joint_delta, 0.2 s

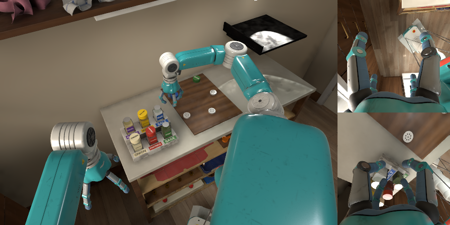R joints 62 79 -49 107 -87 95 92, 439 -383 930, 0 -1 -100, -64 77 -1, 51, tips 0 -32 123, 32 0 123, 0 32 123, -32 0 123. L joints 111 50 -77 93 -65 96 -22, 445 126 1088, 0 0 -100, 0 -100 0, 126, tips 0 73 123, 73 0 123, 0 -73 123, -73 0 123. Torso joints 383. Base. Camera 153 285 1659, 28 -60 -75, -93 -36 -5

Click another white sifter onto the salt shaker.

R425567509547498438299499t500501500i500500500m500500500r500500500 B500500500
